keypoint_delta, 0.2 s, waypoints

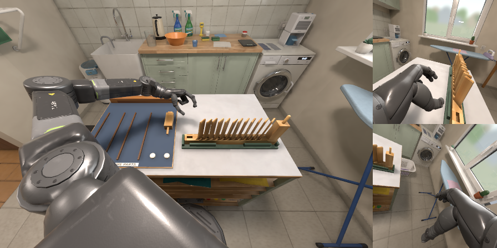R 541 218 -80, 0 100 0, 59 0 81, 96, tips 15 -12 123, 21 106 124, 4 106 125, -13 107 122, -28 104 102. L 4 407 453, 55 64 -54, -80 22 -55, 55, tips 15 -14 124, 24 -83 125, 6 -83 125, -10 -40 65, -21 -39 59. Base. Head 36 48. Camera 1411, -1 75 66, 100 1 0

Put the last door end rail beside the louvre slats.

Rt500500500 L495486512474529522488524514t500503500i500500500m500501500r500500500l500500500 B500500500 E501500
